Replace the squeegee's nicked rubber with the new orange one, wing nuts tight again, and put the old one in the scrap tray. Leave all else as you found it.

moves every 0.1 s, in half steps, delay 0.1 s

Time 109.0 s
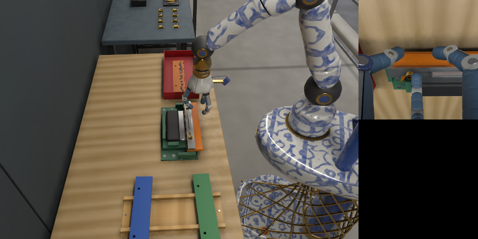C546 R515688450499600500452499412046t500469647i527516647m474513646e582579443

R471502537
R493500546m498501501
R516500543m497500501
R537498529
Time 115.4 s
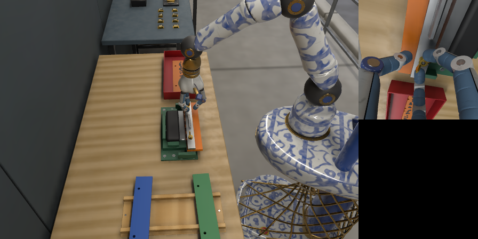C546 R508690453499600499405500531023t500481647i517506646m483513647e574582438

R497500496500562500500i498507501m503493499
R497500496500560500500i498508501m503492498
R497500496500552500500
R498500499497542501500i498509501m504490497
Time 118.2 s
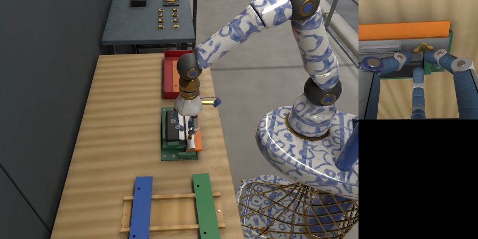C546 R505684418499600499451499413021t500481647i516509647m484510647e575581433

hold
hold
hold
R512508507500488500500
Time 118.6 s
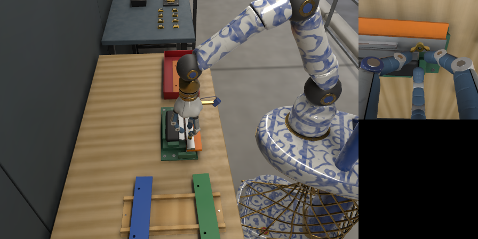C546 R505684417499600499458499409021t500481647i516509647m484510647e575582433

R521516511500478500500
R518522509500482500500
R507524504
R502522501
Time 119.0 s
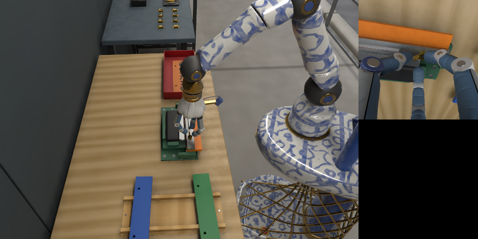C546 R507686419499600499467499405021t500481647i516509647m484510647e576581434

R500516500500508500500
R503508499498544499500
R505502496498582499500
R507498495500602500500e508498473
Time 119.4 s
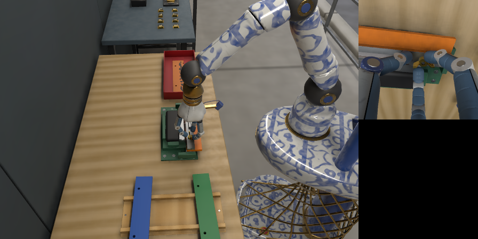C546 R508690419499600499457499410021t500481647i516509647m484510647e574582434

R506498494500606500500
R504500493500606500500
R504500493498604499500m500499500
R501500494498590499500
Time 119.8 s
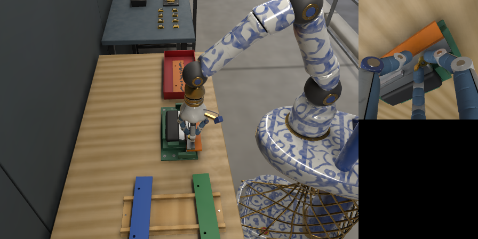C546 R509690417499600499407499463021t500481647i516508647m484510647e576581429

R500500496500574500500
R500500496500564500500i500502500m501498499
R500500496500562500500
R498500495500562500500i499503500m501497499
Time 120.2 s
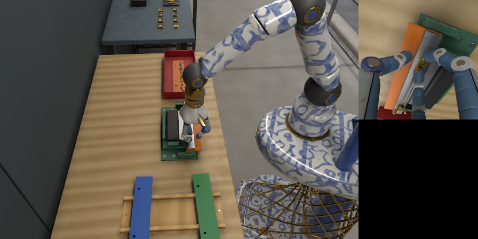C546 R509690416499600499402499520022t500481647i517508647m483511647e576581426

R497500496500564500500i498503500
R497498496498564499500i498504500m502496499
R497498496498562499500m502495499
R497500496500562500500i497506500m502493498
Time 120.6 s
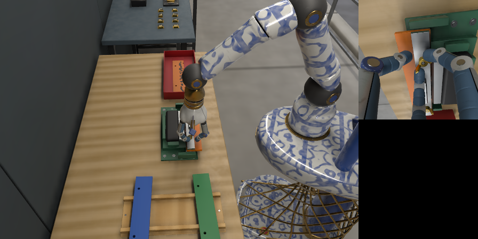C546 R509690415499600499421500561023t500481647i517506646m483513647e576582423

R497500496500556500500
R498500499500536500500i497507500m503491497
Ri497508500m503490497
Rm504489497
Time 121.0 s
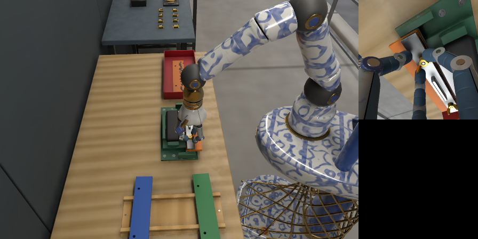C546 R508690415499600499448500585024t500481647i517505646m482514648e576582421

Ri497509501m504488497
R502498501500494500500t500497500i499512501m501489497
R504498502500456500500t500491500i505516501m496491497
R506500506500414500500t500486500i511520500m489495497
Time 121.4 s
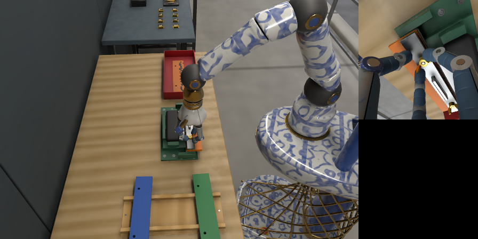C546 R508690415499600499447500585024t500481647i518506646m483513647e576582421

R505498507499394502500t500483500i518523499m482500498
R504496509499396502500t500483500i522521497m479509499
R502488505500416500500t500483499i519506499m482515501
R502480505502440501500t500482500i515500501m485516502
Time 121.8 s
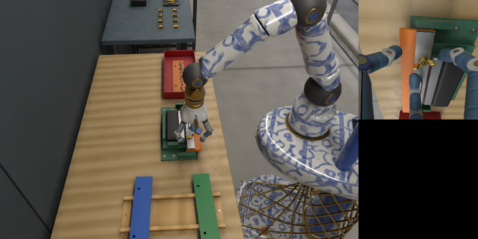C546 R509690416499600499406499533061t500463647i533529646m467511645e577581426

R500474504500464500500t500482500i513499502m477517502
R501468503500478500500t500482500i514503501m478518500
R501448503500470500500t500482499i515507500m483512499
R507428508500450500500t500482500i516508500m487510500
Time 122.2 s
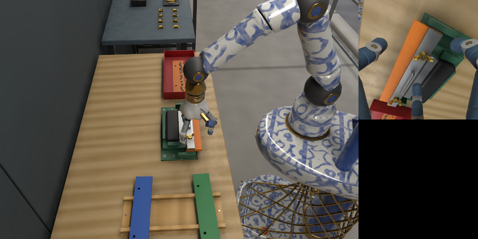C546 R509685417499600499400499502105t500440647i552531647m445529647e579580428

R527416526501432498500t500486500i515508499m489507500
R543418542503424499500t500491500
R547438543500428500500t500494500
R539464537500438500500t500497500i501501500
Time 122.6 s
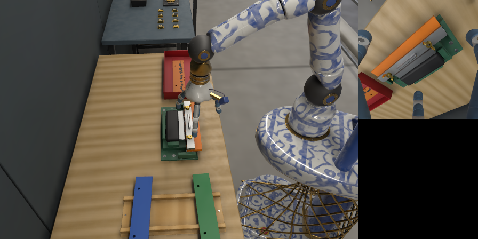C546 R514669421499600499409498459142t500421647i570540646m430540646e590575432

R521486520501462498500
hold
R500500500501498498500
R500500500
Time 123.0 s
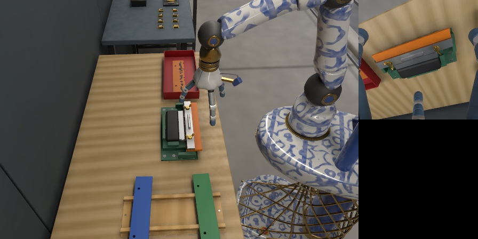C546 R519664426499600499425498434142t500418647i571541646m429541646e596573434

hold
hold
hold
hold
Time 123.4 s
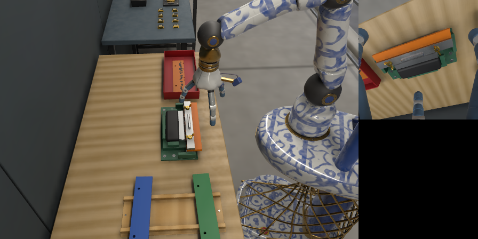C546 R519664426499600499425499434142t500418647i571541646m429541646e596574434

hold
hold
hold
hold
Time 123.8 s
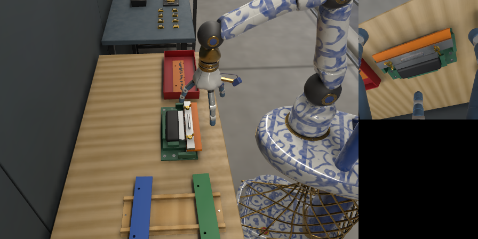C546 R519664426499600499425499434142t500418647i571541646m429541646e596574434

done
